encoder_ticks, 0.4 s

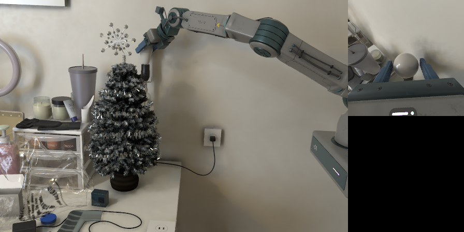R joints -12 61 -74 57 -121 -39 -1, 815 -293 499, 61 -53 -58, -66 -75 -1, 65. Torso joints 598. Camera 623 1153 668, 4 -96 -29, -100 -6 4
1910,2745,1201,2700,676,1603,2031,65,598

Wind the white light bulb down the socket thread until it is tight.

2057,2608,1498,2746,847,1602,1472,65,598
